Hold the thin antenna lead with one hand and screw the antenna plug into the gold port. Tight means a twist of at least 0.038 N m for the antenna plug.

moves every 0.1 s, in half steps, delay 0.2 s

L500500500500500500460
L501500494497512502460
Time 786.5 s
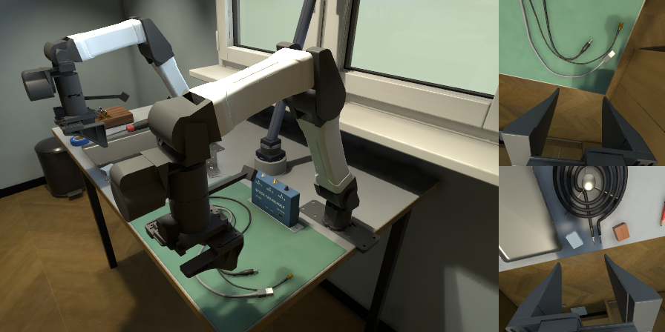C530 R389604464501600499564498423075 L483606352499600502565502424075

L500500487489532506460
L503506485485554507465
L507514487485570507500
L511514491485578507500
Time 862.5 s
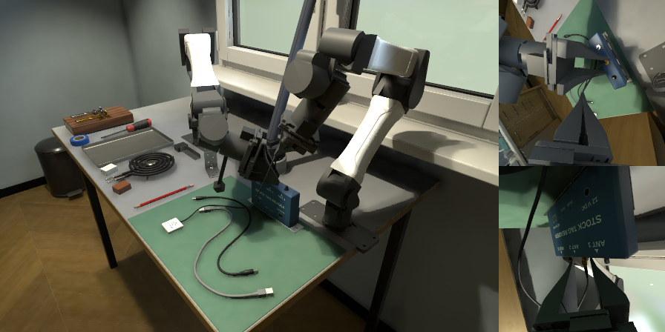C530 R514604412594534493507503600028 L510583403448585505584552486000

hold
hold
hold
hold
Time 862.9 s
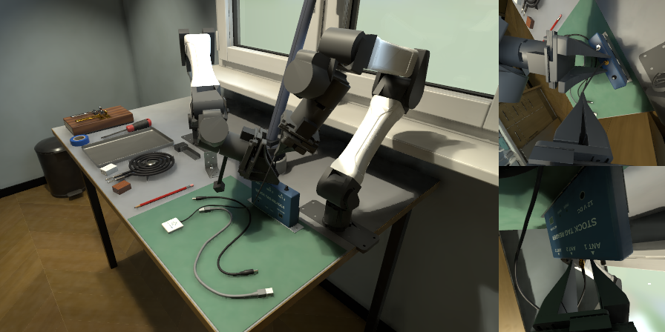C530 R514604413594534494506502600028 L510583403448585505584552486000

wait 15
R497492502508504497480
R495480504509512498500
R498466478498532497500
R499454453485554494500
R493450445482582494500
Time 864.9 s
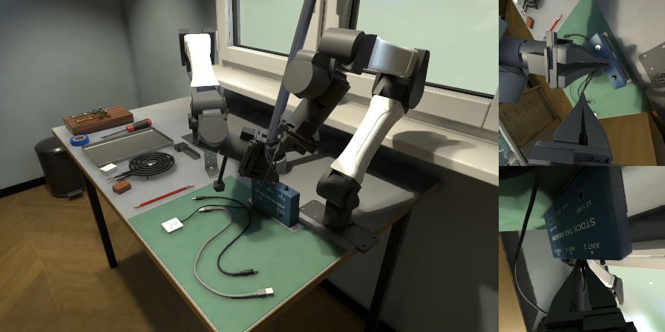C530 R514604413594534492508499600008 L510583403448585505584552486000

R483448442484606489497
R473450445487628487500
R462456451491642485500
R454464460493648485500
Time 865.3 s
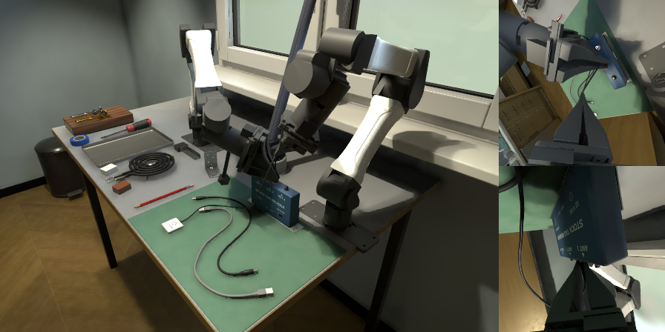C530 R514604412586534461541501591008 L510583403448585505584552486000

R447474471496650485500
R444494480499650493500
R443514491504650499500
R443522501505646504500
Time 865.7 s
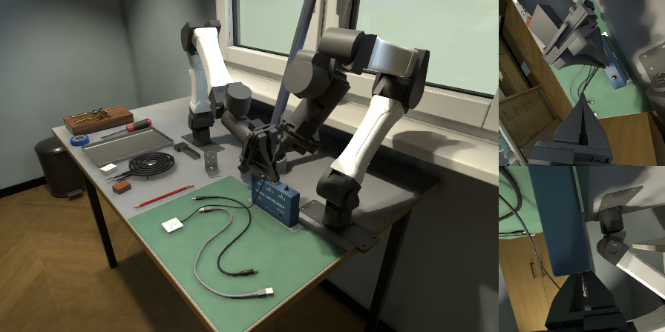C530 R513604411550535421585499553008 L510583403448585505584552486000

R446524512505642506500
R455520514503628508500
R467518516502610509500
R485514509499582506500
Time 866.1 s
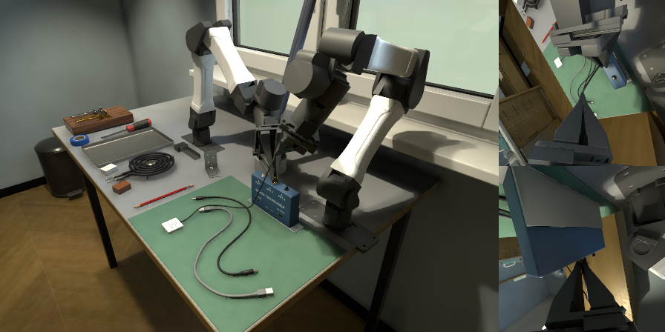C530 R512604411498536407600498498008 L510583403448585505584552486000

R500510503498554501500
R506510501
R507512499499518498500
hold
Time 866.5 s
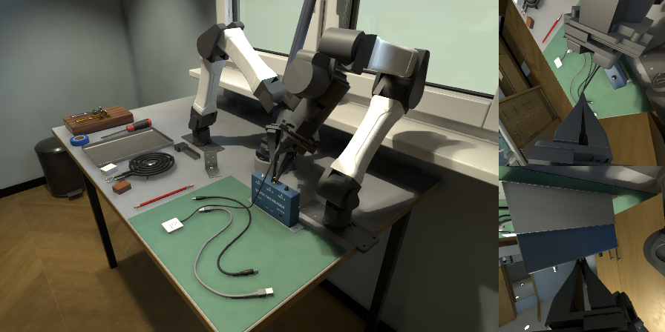C530 R511604411469535411594500467008 L510583403448585505584552486000

hold
R521490491497488492521
R532470485493470491500
R545460483490442490500
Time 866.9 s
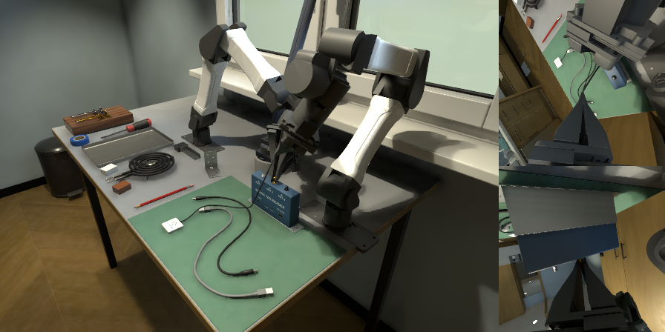C530 R511604411465534413593499463009 L510583403448585505584552486000

R549454488487416493500
R549450498485392497500
R551450506483372501500
R547456514481362502500
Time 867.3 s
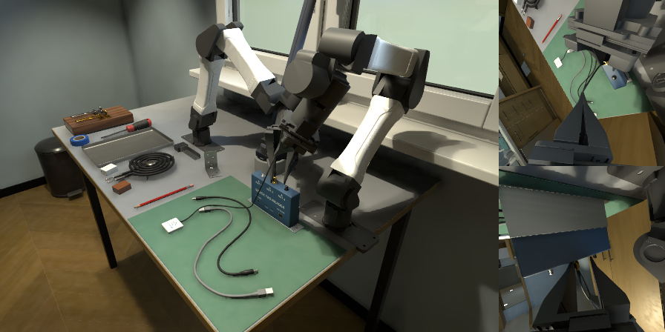C530 R513604411489535407599498487029 L510583403448585505584552486000

R544464524482356504500
R540484532490352503500
R536506540497352502500
R530514548501354502500
